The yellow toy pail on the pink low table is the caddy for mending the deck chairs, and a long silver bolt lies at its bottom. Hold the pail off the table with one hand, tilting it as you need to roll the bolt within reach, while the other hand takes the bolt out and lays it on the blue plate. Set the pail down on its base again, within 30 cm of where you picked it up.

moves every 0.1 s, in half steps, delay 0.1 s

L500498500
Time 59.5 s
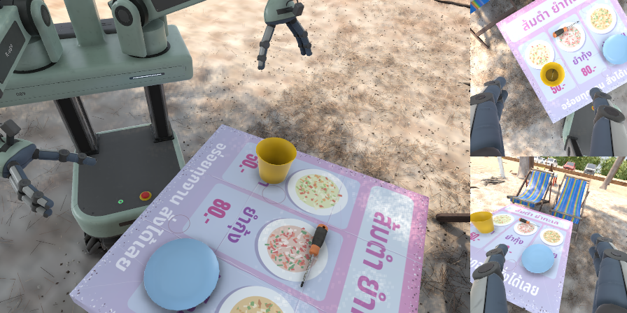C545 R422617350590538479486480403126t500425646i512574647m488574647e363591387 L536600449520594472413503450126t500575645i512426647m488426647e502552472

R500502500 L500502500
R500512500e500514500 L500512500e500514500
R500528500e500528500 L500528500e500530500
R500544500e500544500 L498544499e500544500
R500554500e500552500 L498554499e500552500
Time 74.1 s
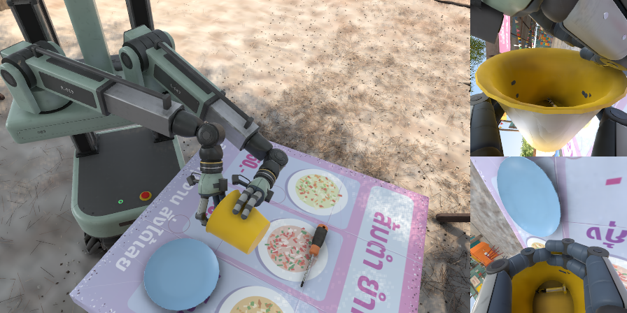C545 R489680366501579439553551568000t500494628i512504630m488504630e465629413 L506668360454502411494600505103t500562646i512441646m488444646e516658429

R497498501496502500500i500499500m500499500 L489486508486500483500
R497498501495502497500 L490488506487500486500
R497500501492500493500 L493490505490500490500
R497500501491500491500 L493492505491500491500
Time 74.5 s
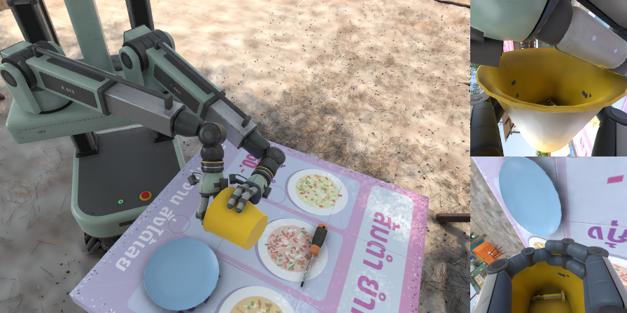C545 R489680366501577436554553565000t500495628i512503630m488503630e466631415 L505666362455499411504600496103t500562645i512441646m488444646e514658430

R497500501492500489500 L493492505492500489500
R497500501492500489500 L493492505492500489500
R497500501491500491500 L494492503492500489500
R497500501491500491500 L494492503491500491500
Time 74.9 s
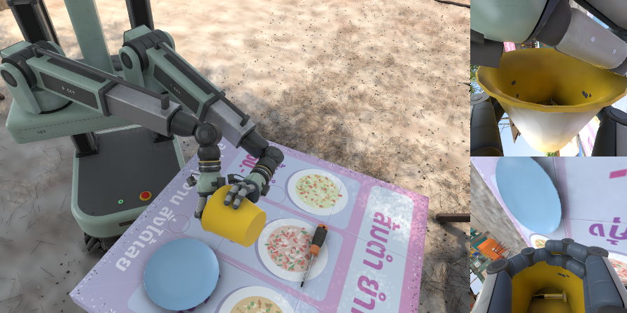C545 R489680366506574433557553563000t500494628i512503630m488503630e462632417 L504665362455497411511599492103t500562645i512441646m488444646e513657431

R497500501491500488500 L493492505491500488500
R497500501488500484500 L491492509489500487500
R497502501486500483500 L488490509486500483500
R497502501485500482500 L488490509486500483500
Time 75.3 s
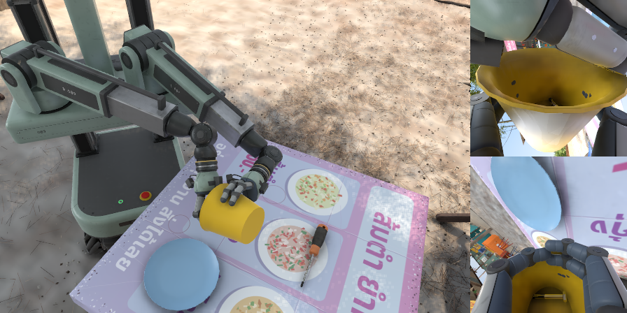C545 R489680366511569429561552560000t500494628i512503630m488503630e460634419 L503664363454495411517598486103t500562645i512441646m488444646e512657432

R499502502487500486500 L489492508488500484500
R499500502491500491500
R500498500
hold
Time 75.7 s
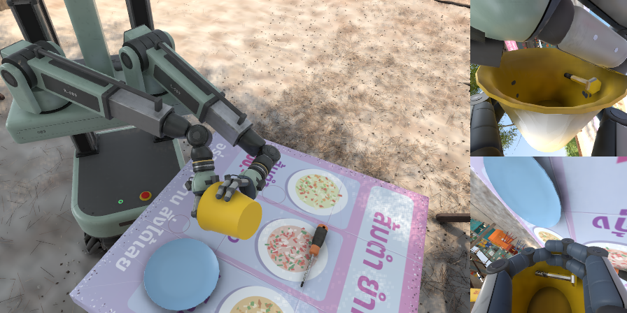C545 R489681366516563424565551556000t500494628i512503630m488503630e456638422 L501663365454494411525595480103t500562645i512441646m488444646e510658433

hold
hold
R498500499497500496500 L497496501497502498500
R498500499493500492500 L495494502494502494500
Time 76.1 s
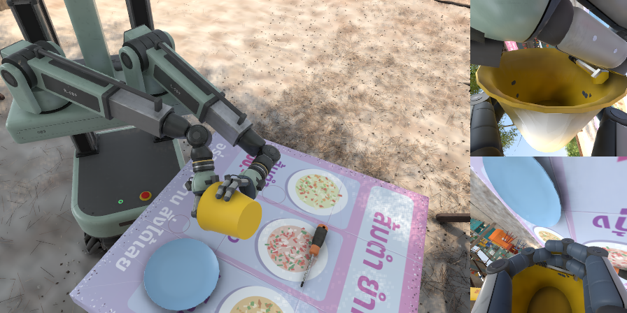C545 R489681366516563424565551556000t500494628i512503630m488503630e456638422 L501663365454493412525595480103t500562645i512441646m488444646e511658433

R497500501492500489500 L493494505491500491500
R499500502492500486500 L492492507491500488500
R500500500492500486500 L492494507491500488500
R500500500491500488500 L492494507492500489500
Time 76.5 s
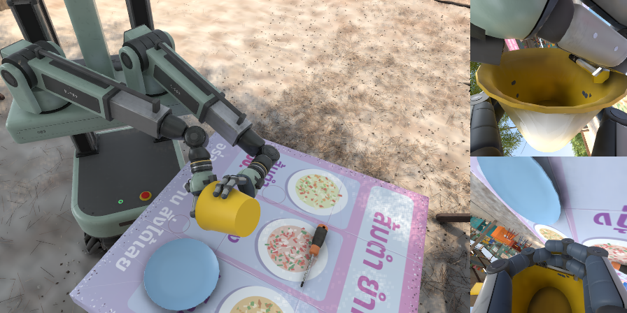C545 R489681366521558421569549554000t500494628i512503630m488503630e453641424 L500662366453491412531592474103t500562645i512441646m488444646e510658433

R498500499493500492500 L494496503495500493500
hold
L497498501498500499500
hold
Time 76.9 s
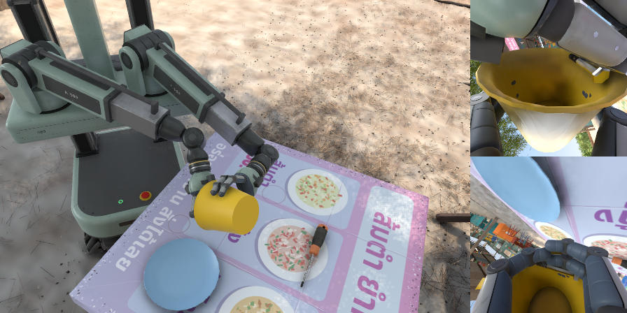C545 R489681366523555419571548552000t500494628i512503630m488503630e452642425 L499662366453491412534590472103t500562645i512441646m488444646e509658434

hold
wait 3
R499498497 L497498501
hold
hold
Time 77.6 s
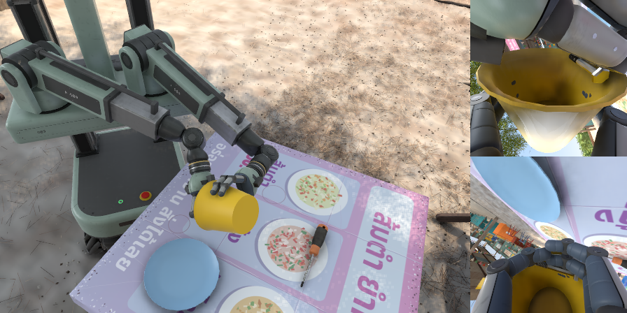C545 R489681366523555419571548552000t500494628i512503630m488503630e452642425 L499662366453490412534590472103t500562645i512441646m488444646e509658434

hold
R499498497507502508500 L505502496509500509500
R501496498513502518500 L512504491517500519500
R504494497519502527500 L518508485524500527500
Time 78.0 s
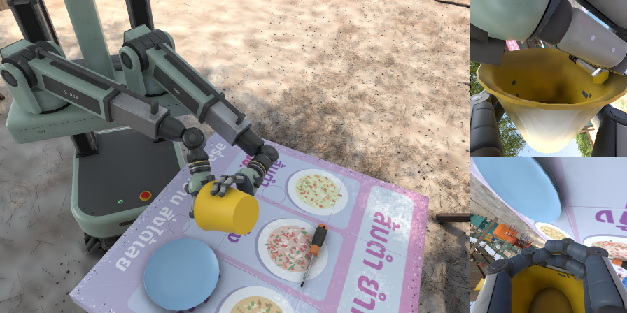C545 R489681366520558421569549553000t500494628i512503630m488503630e453641424 L500662366453492412530592475103t500562645i512441646m488444646e510658433

R504494497524502532500 L520510484526500531500
R505494496527502533500 L521510482527500533500
R504494497528500532500 L519512483529500534500
R504494497526498528500 L519514483529500534500
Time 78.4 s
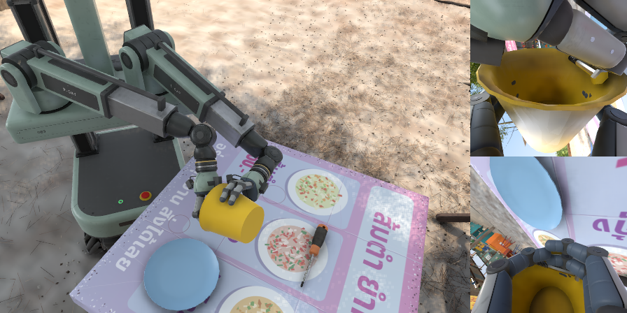C545 R489680366509570429561553559000t500494628i512503630m488503630e459635420 L503664363454496411515598488103t500562645i512441646m488444646e512658432

R504496497522498522500 L518516485527500533500
R505496496518498517500 L515516485526500531500
R503498495515498511500 L513514489523500529500
R502498497510498506500 L509512491521500523500
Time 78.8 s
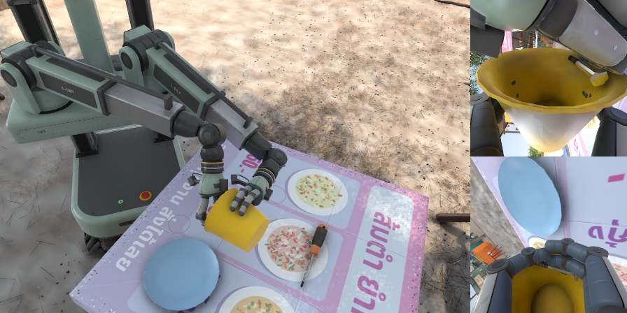C545 R490680365500579439553552567000t500494628i512503630m488503630e467629413 L506668360454502411493600505103t500562645i512441646m488444646e516658429

R497498501507496504500 L508510493517500519500
R493494505504490505500 L505506496511500513500
R487488511502484508500 L502504497
R484482516502474513500 L499500497503502504500
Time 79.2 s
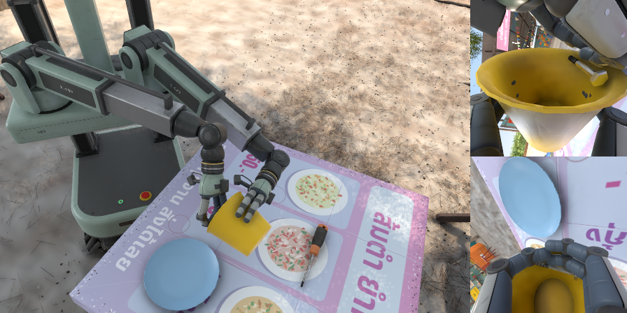C545 R489680366500581442549551571000t500494628i512503630m488503630e467628412 L508669359453504412485598513103t500562645i512441646m488444646e517658428

R484480521500468516500
R488484518502464517500 L497498496500504500500
R495490513501462519500 L497498496500506500500
R501492507501462519500t500497500i500503500m500503500 L497498496500508500500
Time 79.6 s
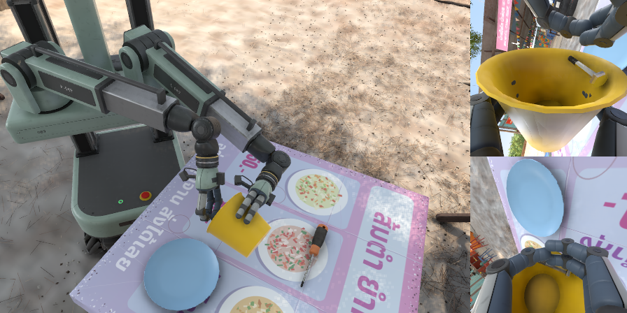C545 R487677369504582443527554580000t500494628i512503630m488503630e462625414 L507670359451504413484598514103t500562645i512441646m488444646e518658426

R502494505501462519500t500490502i500510501m500510501 L497498496500508500500
R502494505502464517500t500487501i500514500m500514500 L497498496500508500500
R502494505502464517500t500489501i500512500m500513500 L496498495500508500500
R503494506502464517500m500508500 L496498495501508498500
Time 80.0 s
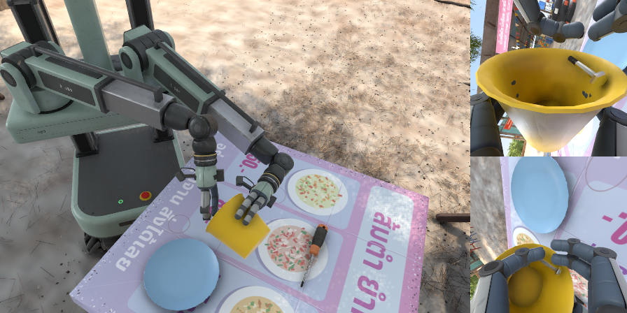C545 R487676370507583445506555583012t500484630i512513630m488513630e461625415 L507670358448504415484598514103t500562645i512441646m488444646e520659425

R504494505502464517500 L496496495501508498500t500491501i500510501m500508501
R504496505504464518500 L496496495500508500500
R505496503504464518500i500501500 L497498496500508500500
R504496500504464518500 L497498496500508500500
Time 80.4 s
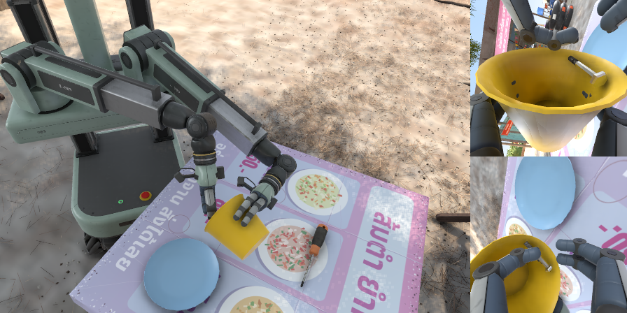C545 R488676371510585448479553582021t500480630i512518630m488518631e460623414 L506670358443505418486598515103t500562645i512441646m488444647e522659422

R507496499504462518500 L497498498500508500500
R507496499504462518500 L497498498500506500500
R507496499504460518500 L497498498500506500500
R507496499502460517500
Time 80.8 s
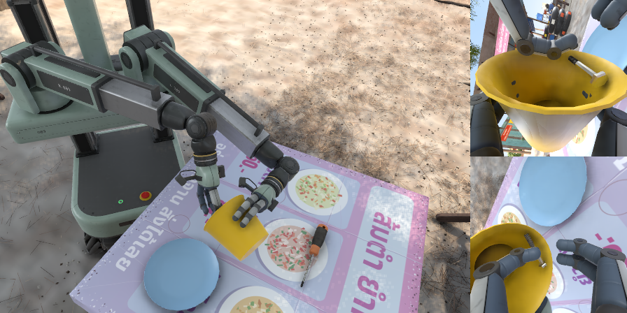C545 R489676371511587452459548577021t500480630i512519631m488519631e460622412 L506670357440505420486598516103t500562645i512441646m488444647e523659421

R507496499502460517500
R505496498503464515500 L498498499
R504498497503470511500
R501498498502480508500
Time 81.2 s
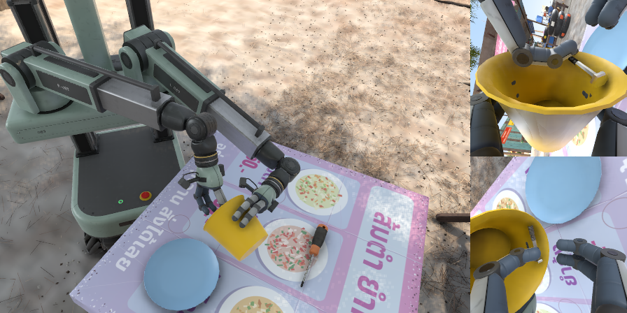C545 R491675371513589456436541565021t500480630i512519631m488519631e460621409 L506670357439504421486598516103t500562645i512441646m488444647e524659420

hold
hold
hold
hold
R510502490
